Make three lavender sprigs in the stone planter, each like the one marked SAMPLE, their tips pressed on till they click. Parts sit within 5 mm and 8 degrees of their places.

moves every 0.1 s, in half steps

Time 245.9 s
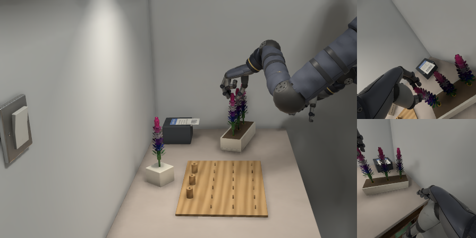C518 R607636679455586478452497587096t515488623i521606624m504606625r487607622l472604602e721603678 L542610665484598509588518457016t514468624i524437625m507437625r490458558l478459552e571588571

L502458500t501504500i500496500m500496500r500501505
L511438487t501513500i500488500m500488500r500500504l500500503e480478500
L522430470t501516500i500485500m500485500r500500502l501500502e479476490
L536442449t500512500r500500502
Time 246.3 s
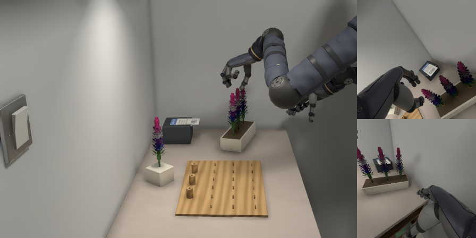C518 R607636679455586478452497587096t515488623i521606624m504606625r487607622l472604602e721603679 L544598662484598509588518457039t515480624i524426625m507426626r490459564l478460558e568584570

L547462434
L551478427r500501501l500500501
L553486427
L548492432
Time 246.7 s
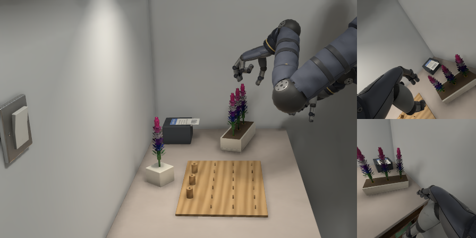C518 R607636678455586478452497587096t515488623i521606624m504606625r487607622l472604602e721603679 L555592646484598510588519457050t515486624i524421625m507421625r490460566l479461559e569585560

L540496442e507500457
L530498461e504496470
L520500477
L508500490
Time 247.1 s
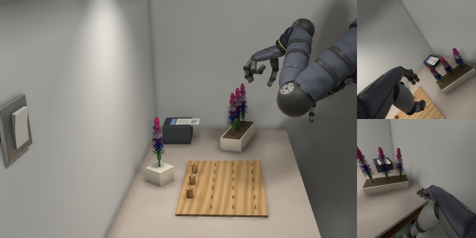C518 R607636678455586478452497587096t515488623i521606624m504606625r487607622l472604602e721603679 L561591637484598509588519457050t515486624i524421625m507421625r490460566l478461560e570585553

hold
hold
hold
hold
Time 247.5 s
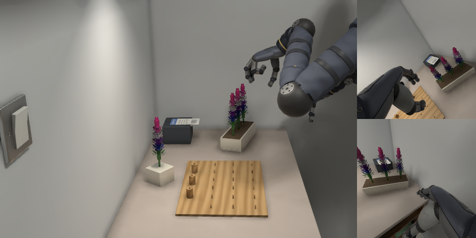C518 R607636679455586478452497587096t515488623i521606624m504606625r487607622l472604602e721603679 L562591637484598509588518457050t515486624i524421625m507421625r490460566l478461560e570585553

hold
hold
hold
hold
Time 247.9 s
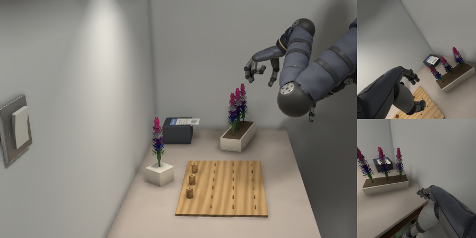C518 R607636678455586478452497587096t515488623i521606624m504606625r487607622l472604602e721603678 L562591637484598509588518457050t515486624i524421625m507421625r490460566l478461560e570585553

done
